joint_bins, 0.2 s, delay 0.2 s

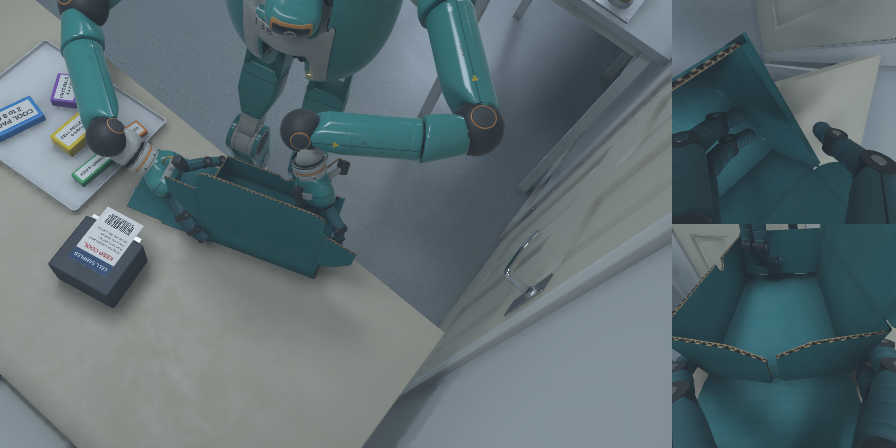R joints 56 37 -45 79 109 -59 22, 501 8 876, -6 86 -50, 100 7 0, 126, tips 0 -92 134, 12 79 143, -12 76 145. L joints 82 53 -73 109 59 -104 -50, 490 232 912, 28 43 -86, 45 74 51, 63, tips 0 39 146, 12 -46 146, -12 -37 147. Torso joints 473. Base. Camera 992 248 1963, -45 0 -89, -34 93 17

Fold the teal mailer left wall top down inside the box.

128 128 128 128 128 128 128 254 128 128 128 128 128 128 128 128 128 131 134 123 139 118 135 116 113 128 128 128 128 129 128 128 128 128 128 128 128 128
